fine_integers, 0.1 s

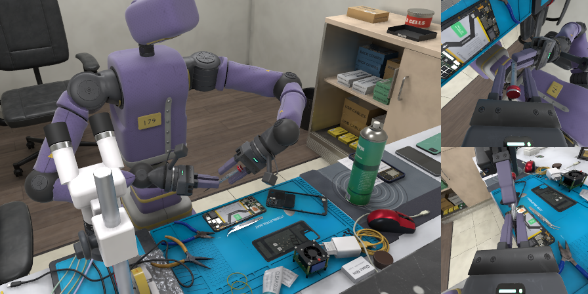R 308 62 94, 40 90 -18, 91 -41 -6, 7. L 320 95 114, -30 -70 -64, -25 -59 77, 30. Camera 967 -290 666, -74 41 -53, 49 87 1
30765,6215,9407,-16827,-10273,-13574,713,32023,9497,11379,22342,-4512,-2131,2959

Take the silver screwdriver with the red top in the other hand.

31070,5403,8540,-18211,-8753,-12047,0,32760,11064,12917,22454,-4528,-2125,2959
